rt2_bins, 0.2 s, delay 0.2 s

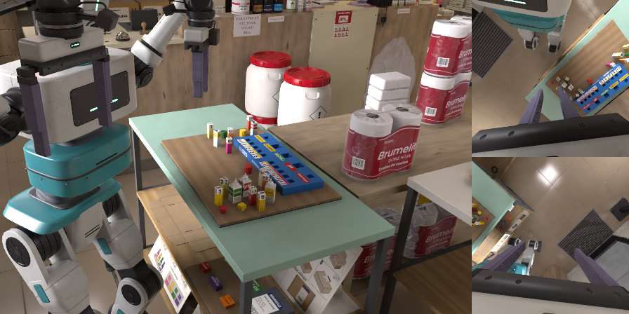R 410 -332 458, 0 0 -100, 0 -100 0, 128. L 351 144 387, 0 -1 -100, -30 95 -1, 37. Base. Camera 986 -836 788, -42 79 -45, 87 49 3

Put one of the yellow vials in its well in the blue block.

0 128 128 128 128 128 128 0 134 139 86 127 129 155 191 128 128 128
